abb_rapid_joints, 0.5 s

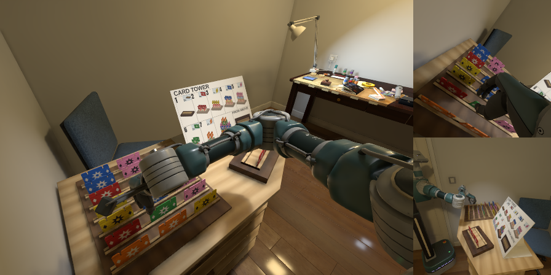R joints 62 57 -69 123 39 -94 86, 507 -205 105, 0 0 -100, 89 -45 0, 17, tips 14 30 124, 23 63 126, 6 63 125, -10 40 66, -21 39 60. Torso joints 664. Base. Camera 253 30 544, 29 -78 -56, -93 -36 2
MoveAbsJ [62.3,57.4,-69.4,123.0,38.8,-93.7,86.2], vmax, fine, tool0;
g_MoveTo 17.2;
Set_thumb [14.5,30.5,124.3];
Set_index [23.4,62.7,125.8];
Set_middle [6.3,62.6,125.4];
Set_ring [-9.6,40.5,66.3];
Set_little [-21.5,39.1,59.6];
Set_torso [663.7];
Set_base [0.0,0.0,0.0];

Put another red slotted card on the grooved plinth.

MoveAbsJ [63.9,44.0,-70.6,113.7,35.7,-99.1,88.7], vmax, fine, tool0;
g_MoveTo 17.1;
Set_thumb [14.5,29.9,124.2];
Set_index [23.4,63.3,125.8];
Set_middle [6.3,62.7,125.4];
Set_ring [-9.6,40.4,65.8];
Set_little [-21.4,39.2,59.6];
Set_base [0.0,0.3,0.0];
